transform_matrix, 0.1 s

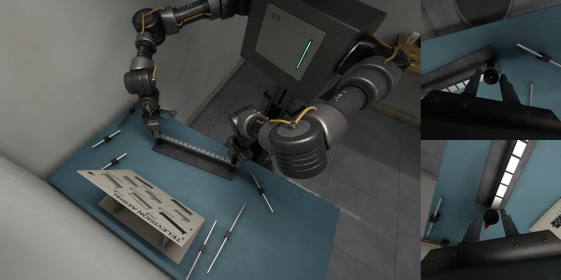R 546 -221 106, 0 0 -100, 46 89 0, 40. L 363 105 106, 0 0 -100, 11 99 0, 40. Base. Camera 745 313 861, -40 -39 -83, -77 63 8
right matrix: -0.888 0.459 0.002 0.546 0.459 0.888 -0.002 -0.221 -0.003 -0.001 -1.000 0.106; gripper: 0.040
left matrix: -0.994 0.112 0.001 0.363 0.112 0.994 0.002 0.105 -0.001 0.002 -1.000 0.106; gripper: 0.040
base: 0.000 0.000 0.000

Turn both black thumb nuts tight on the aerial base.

right matrix: -0.987 0.163 0.002 0.547 0.163 0.987 -0.001 -0.221 -0.002 -0.001 -1.000 0.107
left matrix: -0.980 -0.200 0.000 0.364 -0.200 0.980 0.003 0.105 -0.001 0.003 -1.000 0.106
